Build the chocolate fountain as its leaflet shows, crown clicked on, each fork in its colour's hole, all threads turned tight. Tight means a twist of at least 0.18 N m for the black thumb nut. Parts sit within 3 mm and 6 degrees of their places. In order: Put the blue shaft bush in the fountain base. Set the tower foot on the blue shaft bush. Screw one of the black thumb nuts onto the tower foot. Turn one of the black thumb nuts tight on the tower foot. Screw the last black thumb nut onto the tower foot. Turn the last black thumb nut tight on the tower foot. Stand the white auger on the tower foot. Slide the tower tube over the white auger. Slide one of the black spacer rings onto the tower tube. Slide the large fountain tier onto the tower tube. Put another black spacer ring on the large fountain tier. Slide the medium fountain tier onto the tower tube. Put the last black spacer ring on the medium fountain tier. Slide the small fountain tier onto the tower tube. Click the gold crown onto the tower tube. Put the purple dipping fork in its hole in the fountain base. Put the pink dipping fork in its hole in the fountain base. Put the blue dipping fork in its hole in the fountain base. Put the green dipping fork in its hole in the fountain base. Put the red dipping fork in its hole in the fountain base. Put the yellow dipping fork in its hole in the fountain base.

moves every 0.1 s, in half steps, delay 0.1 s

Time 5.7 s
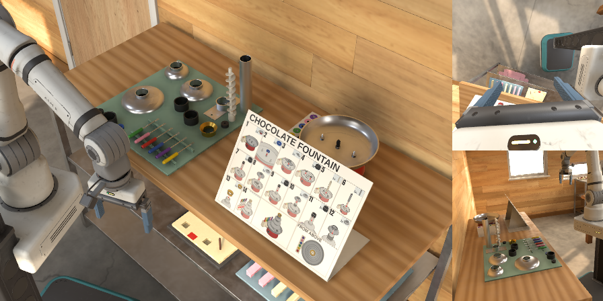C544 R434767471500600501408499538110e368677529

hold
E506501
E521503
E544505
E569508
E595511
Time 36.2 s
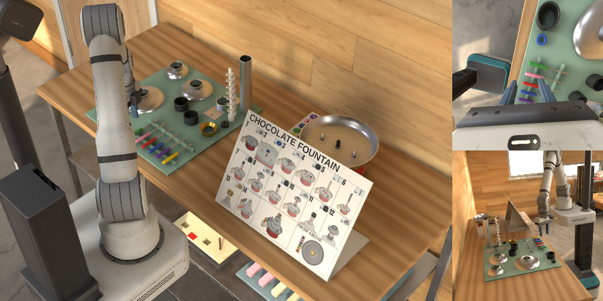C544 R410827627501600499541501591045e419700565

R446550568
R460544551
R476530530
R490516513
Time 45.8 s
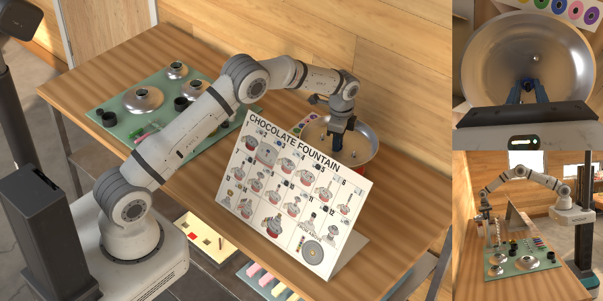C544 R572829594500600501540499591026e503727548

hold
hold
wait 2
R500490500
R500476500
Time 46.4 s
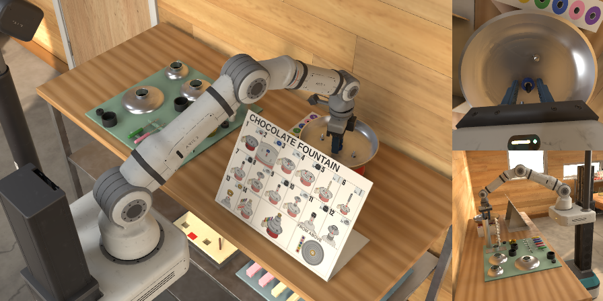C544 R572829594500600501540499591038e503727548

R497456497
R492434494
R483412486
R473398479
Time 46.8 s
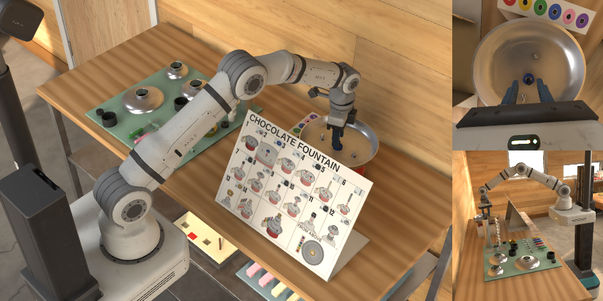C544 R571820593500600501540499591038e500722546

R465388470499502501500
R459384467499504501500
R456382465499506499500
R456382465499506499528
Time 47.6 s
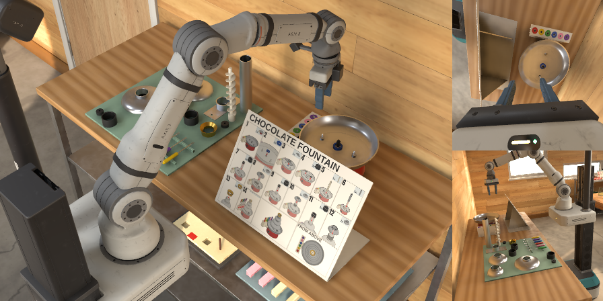C544 R555770580502600500547499588055e477692530

R438426508497510500500
R426452537499510499500
R415476562499510499500
R406492576499510499500
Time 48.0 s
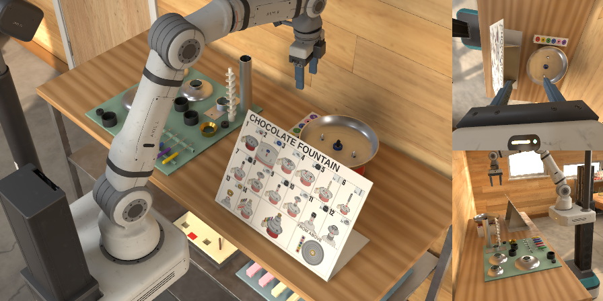C544 R543755580503600498553500585066e465685526

R404498585499510499500
R402500586499508499500
R402500586499508499500
R404500585499510499500
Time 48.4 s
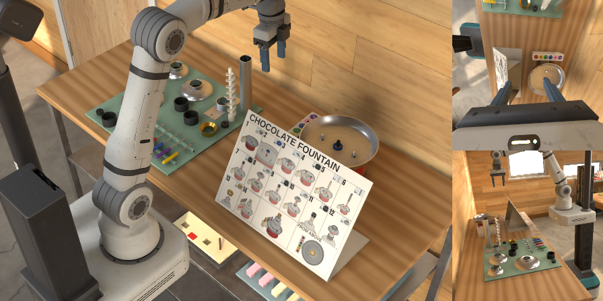C544 R520752599505600496559500581066e456684531

R404500585499510499500
R404500585500510500500
R404500585500510500500
R404500585499510499500
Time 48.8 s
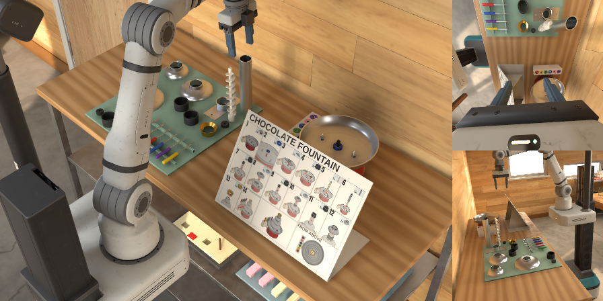C544 R498752617506600494565500576066e450685539

R406504585499510499500
R412510582500508500500
R432528573500508500500
R456552564499510499500
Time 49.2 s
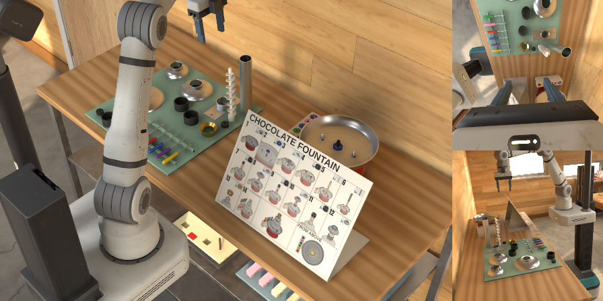C544 R478753635507599492571500571066e445690551

R486582554499510499500
R508604548499508499500
R520616542499508499500
R524620541500508500500
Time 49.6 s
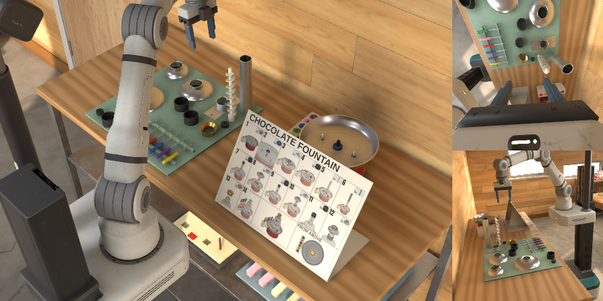C544 R473770647508599490575500566066e445700564

R524620538501506499500
R524620538501504499500
R523618540
R524620541
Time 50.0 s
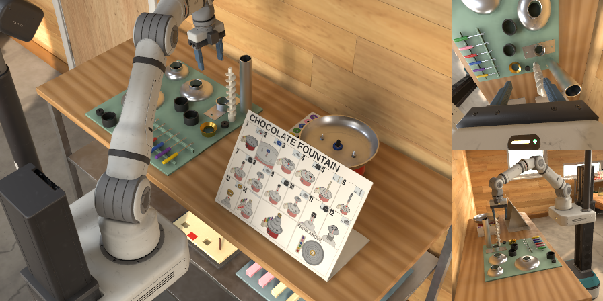C544 R477793655508599489578500562066e449714576

R525618540
R523614537
R518598530
R513578521
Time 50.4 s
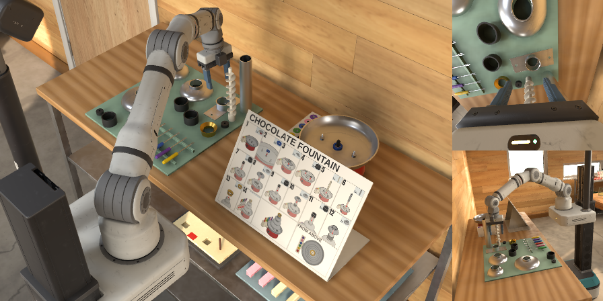C544 R483823665508599489579500562066e454734587

R507550513
R503526506
hold
R499500499
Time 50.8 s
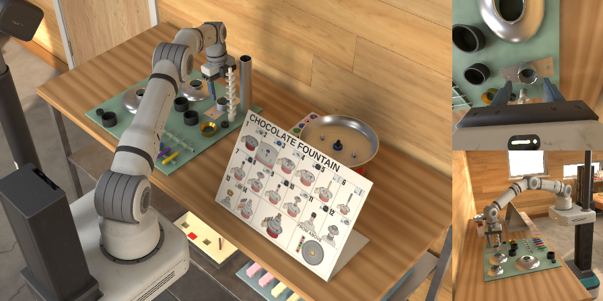C544 R485835668508599489579500562066e455744591

hold
hold
R500500500
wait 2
R500504500500502500500
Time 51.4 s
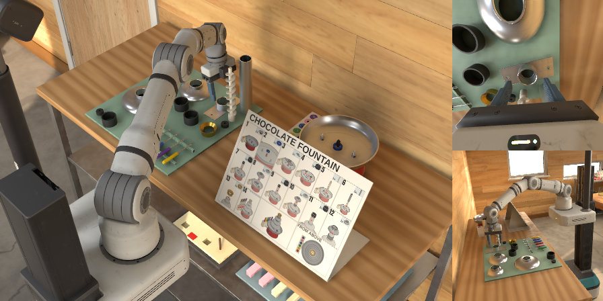C544 R485835668508599490579500562066e455744591

R500510500
R501522499499502499500
R501532499
R500536500500502500500
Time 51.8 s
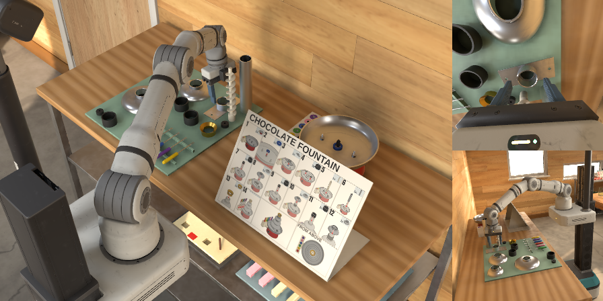C544 R485838668509599489579500561066e456746591

R500532500
R501522499
R500510500
R499504499
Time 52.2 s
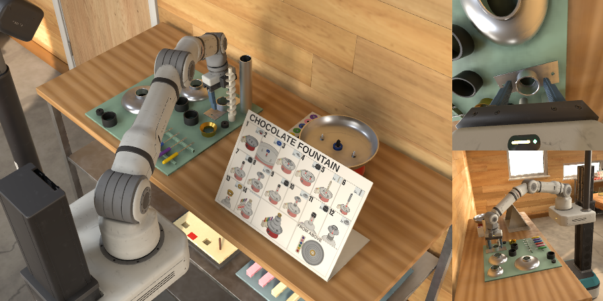C544 R485845668509599489580500560066e456750592

hold
hold
R500498500500500500477
hold
R500500500
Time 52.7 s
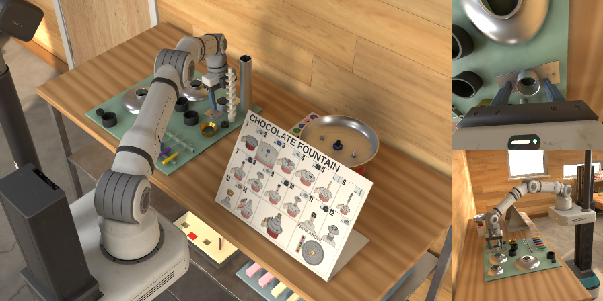C544 R485845668509599489580500560066e456750592

hold
hold
hold
hold
R500500500500500500490
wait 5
R500492500
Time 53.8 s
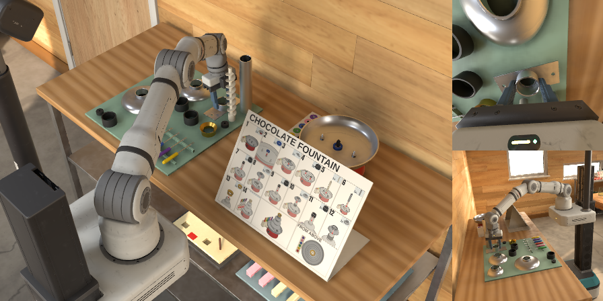C544 R485845668509599489580500560049e456751592

R499482499
R490464496
R480448489
R462438473500496500500
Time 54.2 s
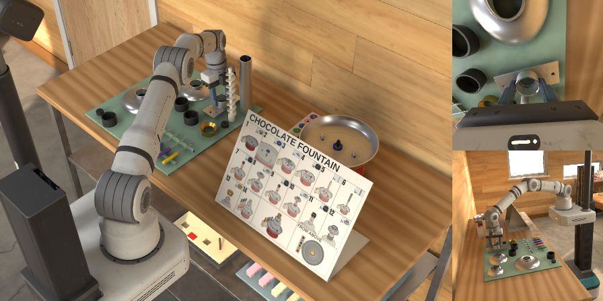C544 R484840667509599489580500560049e455747591

R445436456500490500500
R437438431500480500500
R439446411499470501500
R461454395499462501500
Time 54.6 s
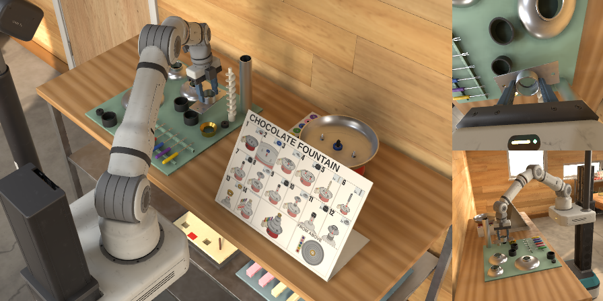C544 R472828655510599491573499569049e449726584

R488460388499454499500
R523462390499450499500
R554464401497450500500
R584468420497450500500
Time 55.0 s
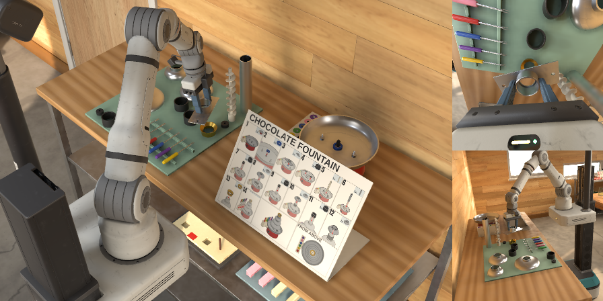C544 R471820635513599494549499587049e446704568

R606472439499450499500
R620474459499450499500
R627476472499450499500
R630478478499450499500
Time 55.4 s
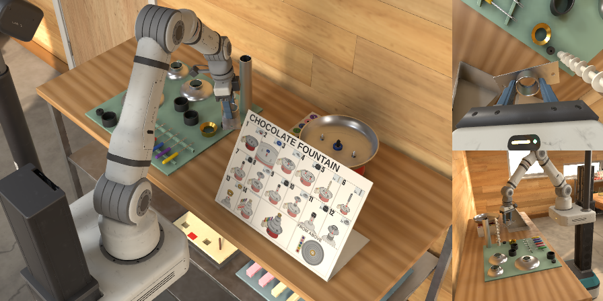C544 R496813620514599499508500600049e455697556

R630482478500450500500
R629484473500448500500
R627488466499448499500
R626490459500454497500
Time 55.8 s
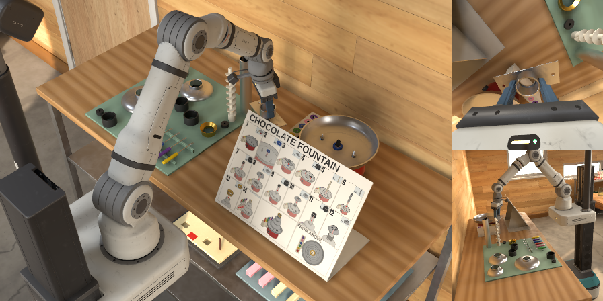C544 R520810616513599504474500597049e468699552

R623494454500458497500
R620498448499468499500
R616504444499478499500
R609512445500486500500
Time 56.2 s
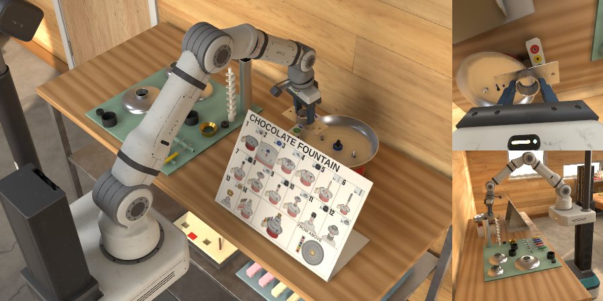C544 R551809605511599508445500583049e482705547

R599518447
R576520458
R550520470500500497500
R523514486
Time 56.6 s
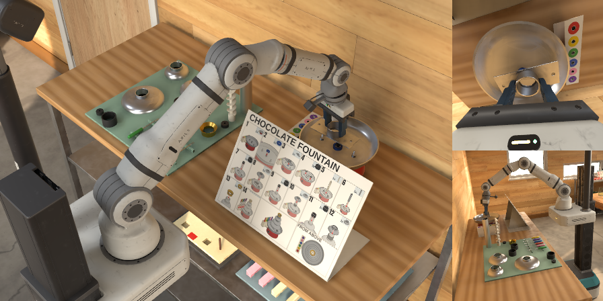C544 R570814595510599508441499581049e494713544

R507508496
hold
hold
hold
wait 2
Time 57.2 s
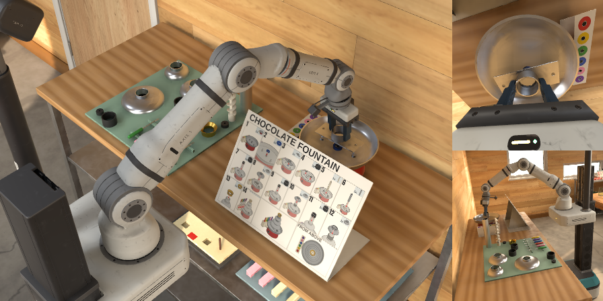C544 R572816594511599508441500581049e496715543

R499498499
R499500499
R499504499
R499508499
R499508499
R497508500500500503500
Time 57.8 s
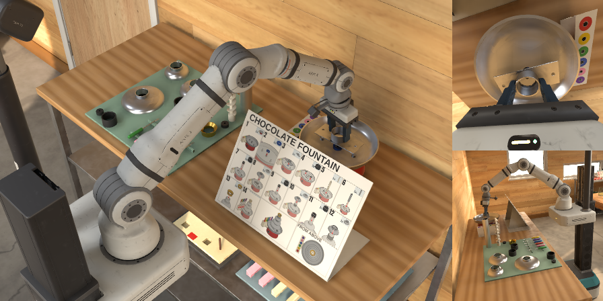C544 R572817594511599508441500581049e497716543

R497508500
R500510500
R500510500
R499508499
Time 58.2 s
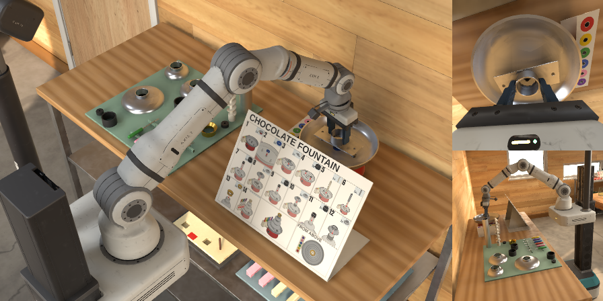C544 R572820594510599508441499581049e498717544

R499508499
R500508500
R500510500500500500500
R500508500
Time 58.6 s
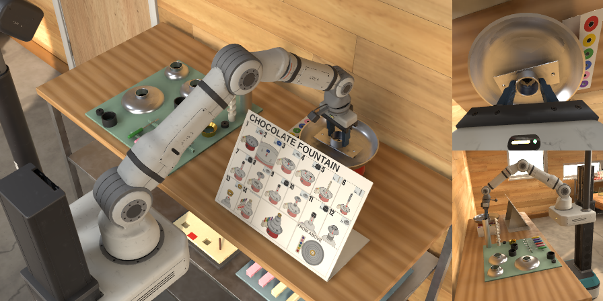C544 R572822594510599508441499580049e498718544

R499506499
R499506499
hold
hold
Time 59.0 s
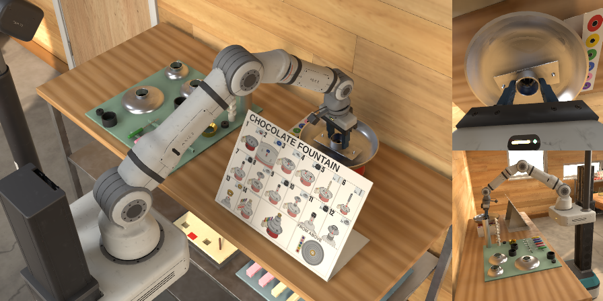C544 R572824594510599508441500580049e499719545

R500502500500500500512
hold
hold
hold
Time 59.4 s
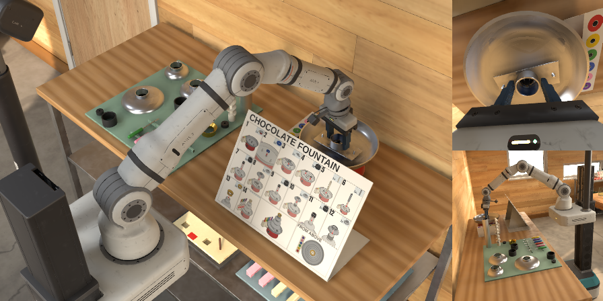C544 R572824594510599509441499580056e499719545

R499498499
hold
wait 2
R500490500
R499480501
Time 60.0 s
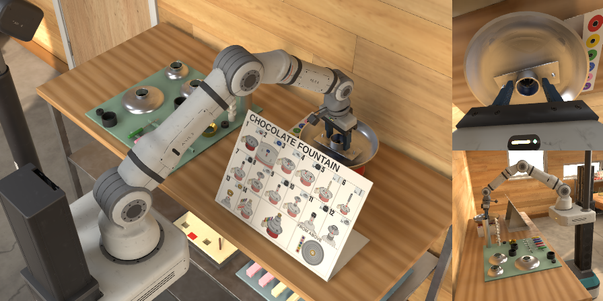C544 R572824594510599509441499580061e499719545

R486464508
R472454520
R448454538500500497500
R426464554501500496481
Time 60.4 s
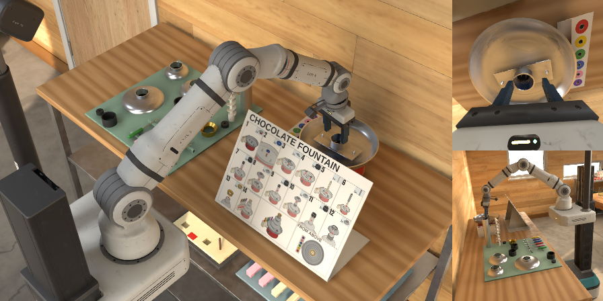C544 R569817596510599509441499580061e495715544

R408478566504500493500
R398490570506500492500
R392500568506500492500
R390510562507502493500
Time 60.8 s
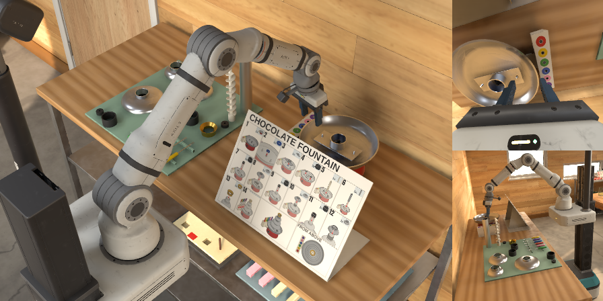C544 R550812609516598511441500581047e483706548

R387518553509502492500
R385524546507500490500
R384532539507500490500
R384538536509500492500
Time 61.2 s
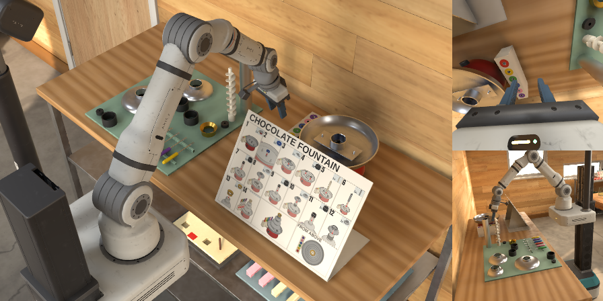C544 R525816621523596516442501581042e469701553

R385542538507500493500
R391544541506502494500
R404550553504502496500
R421554562503500497500
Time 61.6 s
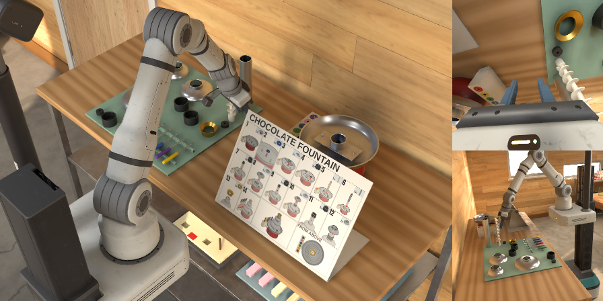C544 R500825629529593520442500581042e457701560

R445550561
R466544551
R483530531
R494518514
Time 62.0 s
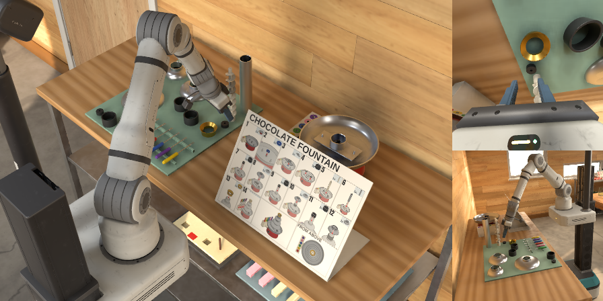C544 R487836641531593521442501581042e451710572

hold
R500502500
R500500500
hold
hold
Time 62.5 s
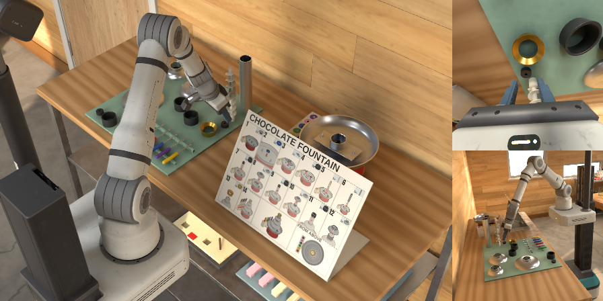C544 R487838643530593521442500581042e451712574

R501502499
R501508499
R501518499
R501526499
R501528499
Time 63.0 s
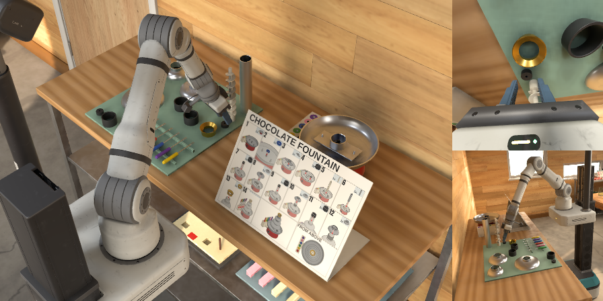C544 R487841643530593521442500581042e452713575

R501526499
R501518499
R500508500
R500504500
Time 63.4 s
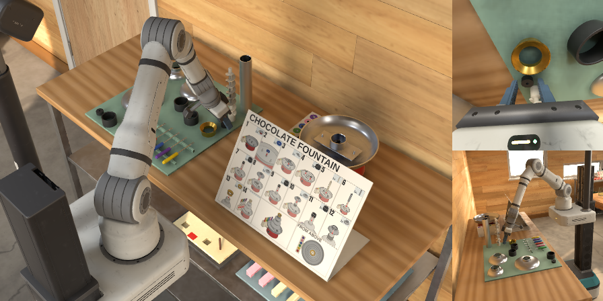C544 R487846643530593521442500581042e453716577

hold
R500500500
R500498500501500499480
hold
